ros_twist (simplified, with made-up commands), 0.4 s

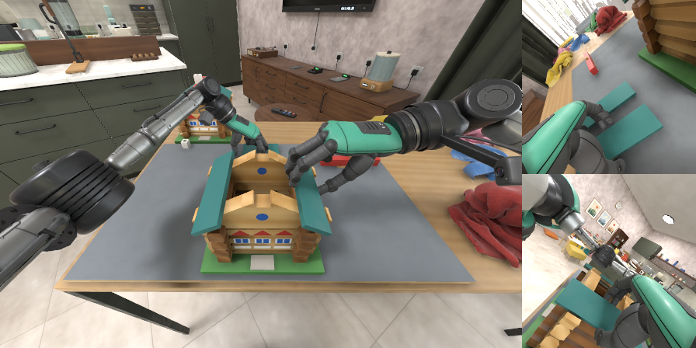R 403 -80 166, 0 50 -87, 1 87 50, 43, tips 15 17 124, 24 75 125, 6 75 125, -10 43 56, -22 42 51. L 655 40 32, -1 2 -100, 1 100 2, 57, tips 15 -11 124, 24 -83 126, 7 -83 125, -10 -40 66, -22 -39 59. Base. Head 0 29. Camera 198 0 377, 73 0 -68, 0 -100 0

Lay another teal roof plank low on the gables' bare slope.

right_twist: {linear: {x: 0.002, y: -0.003, z: -0.003}, angular: {x: 0.00, y: 0.00, z: 0.00}}
right_gripper: {position: 0.027}
right_thumb: {thumb_x: -0.001, thumb_y: -0.007, thumb_z: 0.002}
right_index: {index_x: 0.001, index_y: 0.004, index_z: 0.000}
right_middle: {middle_x: 0.000, middle_y: 0.000, middle_z: 0.000}
right_ring: {ring_x: 0.000, ring_y: 0.000, ring_z: 0.000}
right_little: {little_x: 0.000, little_y: 0.000, little_z: 0.000}
left_twist: {linear: {x: 0.000, y: -0.001, z: -0.001}, angular: {x: 0.00, y: 0.00, z: 0.00}}
left_gripper: {position: 0.055}
left_thumb: {thumb_x: 0.000, thumb_y: -0.006, thumb_z: 0.000}
left_index: {index_x: 0.000, index_y: 0.006, index_z: 0.000}
left_middle: {middle_x: 0.000, middle_y: 0.006, middle_z: 0.000}
left_ring: {ring_x: 0.000, ring_y: 0.000, ring_z: 0.000}
left_little: {little_x: 0.000, little_y: 0.000, little_z: 0.000}
cmd_vel: {linear: {x: 0.000, y: 0.000}, angular: {z: 0.000}}
head: {pan: 0.00, tilt: 0.00}
